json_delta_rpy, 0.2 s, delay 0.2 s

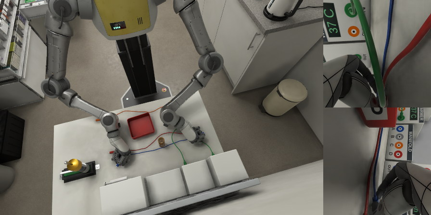R 671 -222 887, 63 -52 -58, 67 74 6, 0, tips 18 38 122, 19 61 123, 7 49 69, -11 46 61. L 636 241 888, -1 81 -59, -100 -5 -5, 2, tips 17 -34 122, 19 -57 124, 7 -48 69, -11 -46 61. Base. Camera 870 1 1811, -44 7 -90, 25 97 -5

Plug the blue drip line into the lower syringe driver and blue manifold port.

{"right": {"position": {"x": -0.7, "y": 0.2, "z": 8.2}, "thumb": {"thumb_x": 0.0, "thumb_y": -6.7, "thumb_z": 2.5}, "index": {"index_x": -0.9, "index_y": 6.9, "index_z": 4.3}}, "left": {"position": {"x": -1.2, "y": -0.9, "z": 8.9}, "grip": 0.00, "thumb": {"thumb_x": -1.0, "thumb_y": 7.1, "thumb_z": 2.9}, "index": {"index_x": -1.2, "index_y": -6.1, "index_z": 3.4}}}
